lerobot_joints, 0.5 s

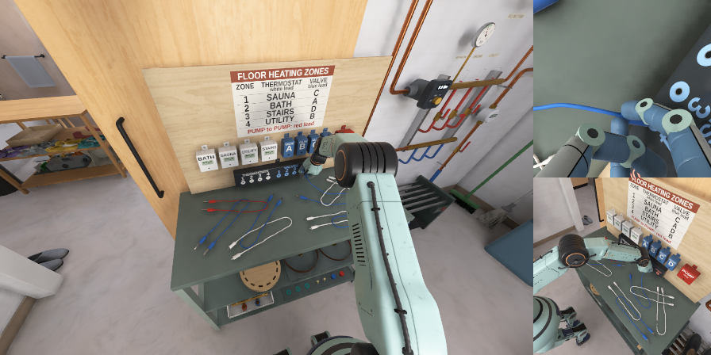R joints 20 50 65 15 39 -29, 677 -220 61, 37 0 -93, 93 -1 37, 15, tips 0 28 101, 10 2 145, -8 2 145. Torso joints 277. Base. Camera 52 186 685, 72 -21 -66, -28 -96 0
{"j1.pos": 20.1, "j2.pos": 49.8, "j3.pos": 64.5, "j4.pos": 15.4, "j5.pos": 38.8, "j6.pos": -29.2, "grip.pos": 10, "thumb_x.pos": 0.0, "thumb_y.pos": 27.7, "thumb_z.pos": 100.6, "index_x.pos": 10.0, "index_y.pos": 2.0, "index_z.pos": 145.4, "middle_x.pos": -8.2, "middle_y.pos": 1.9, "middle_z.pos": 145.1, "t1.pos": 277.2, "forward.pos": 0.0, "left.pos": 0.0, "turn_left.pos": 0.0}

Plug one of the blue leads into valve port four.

{"j1.pos": 19.6, "j2.pos": 52.4, "j3.pos": 59.8, "j4.pos": 14.4, "j5.pos": 40.7, "j6.pos": -27.6, "grip.pos": 8, "thumb_x.pos": 0.0, "thumb_y.pos": 27.5, "thumb_z.pos": 99.7, "index_x.pos": 4.8, "index_y.pos": 5.6, "index_z.pos": 144.3, "middle_x.pos": -3.5, "middle_y.pos": 3.4, "middle_z.pos": 143.8, "t1.pos": 277.3, "forward.pos": 0.0, "left.pos": 0.0, "turn_left.pos": 0.0}
